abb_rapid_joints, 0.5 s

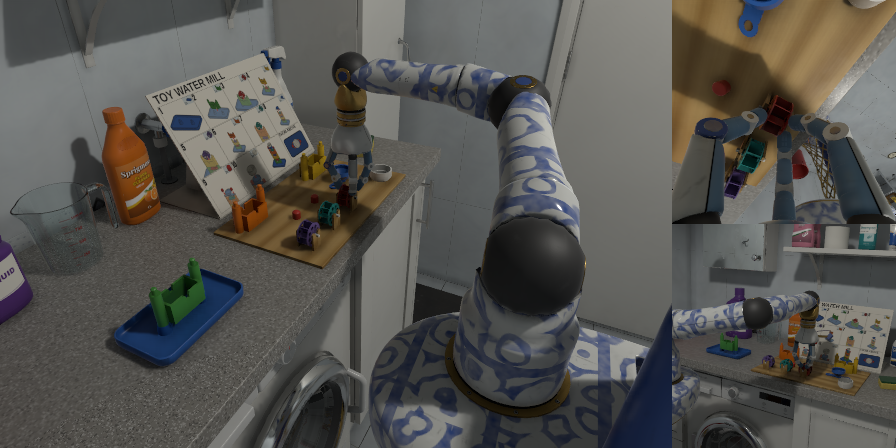R joints 85 76 89 82 104 -91 0, 446 -373 65, -1 0 -100, -100 5 1, 23, tips 0 -31 147, 12 7 146, -12 7 147. Torso joints 573. Base. Camera 74 485 559, 37 -76 -54, -91 -42 -2
MoveAbsJ [84.7,76.2,89.0,82.1,103.8,-91.2,0.5], vmax, fine, tool0;
g_MoveTo 23.2;
Set_thumb [0.0,-30.7,147.0];
Set_index [12.3,7.4,146.2];
Set_middle [-11.6,7.3,146.8];
Set_torso [572.6];
Set_base [0.0,0.0,0.0];

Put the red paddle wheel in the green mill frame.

g_MoveTo 1.3;
Set_thumb [0.0,-20.5,143.5];
Set_index [1.8,0.9,141.1];
Set_middle [-1.5,1.1,140.3];
Set_base [0.2,0.1,0.0];
